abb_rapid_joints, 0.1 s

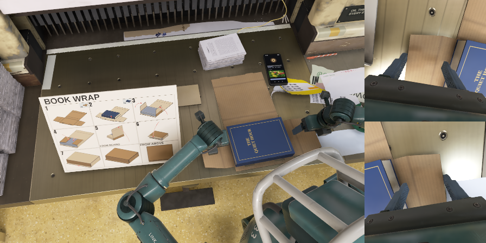R joints 113 100 -121 133 -103 74 53, 325 -376 32, 23 5 -97, -31 -94 -12, 77. L joints 68 14 -73 99 -117 91 58, 443 -40 32, 16 -19 -97, -35 -93 13, 77. Torso joints 374. Base. Camera 103 246 1038, 42 -21 -88, -48 -87 -2
T_ROB_R: MoveAbsJ [112.7,100.2,-120.7,132.7,-103.3,74.0,53.5], vmax, fine, tool0;
T_ROB_R: g_MoveTo 77.2;
T_ROB_L: MoveAbsJ [67.8,13.7,-73.1,98.5,-117.4,90.9,58.5], vmax, fine, tool0;
T_ROB_L: g_MoveTo 76.7;
Set_torso [374.2];
Set_base [0.0,0.0,0.0];

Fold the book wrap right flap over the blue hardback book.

T_ROB_R: MoveAbsJ [114.2,105.7,-120.4,136.4,-105.8,70.2,53.4], vmax, fine, tool0;
T_ROB_R: g_MoveTo 75.6;
T_ROB_L: MoveAbsJ [66.0,16.6,-71.8,104.8,-121.5,86.4,62.0], vmax, fine, tool0;
T_ROB_L: g_MoveTo 75.5;
Set_base [0.0,-0.1,0.0];
